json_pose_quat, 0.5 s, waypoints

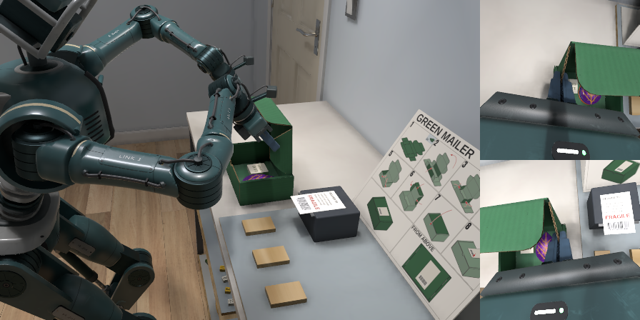R 561 -59 956, 61 8 -79, 13 -99 0, 2. L 566 160 955, 61 -8 -79, -14 -99 -1, 2. Base. Camera 267 -1030 1479, 18 85 -49, 98 -21 0
{"right": {"position": [0.561, -0.059, 0.956], "rotation": [0.019, -0.943, -0.061, -0.326], "gripper": 0.002}, "left": {"position": [0.566, 0.160, 0.955], "rotation": [0.019, 0.943, -0.067, 0.327], "gripper": 0.002}, "base": [0.000, 0.000, 0.000]}

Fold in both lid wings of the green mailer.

{"right": {"position": [0.538, -0.051, 0.938], "rotation": [-0.006, -0.897, 0.022, -0.442], "gripper": 0.000}, "left": {"position": [0.543, 0.153, 0.936], "rotation": [-0.003, 0.894, 0.016, 0.448], "gripper": 0.000}}
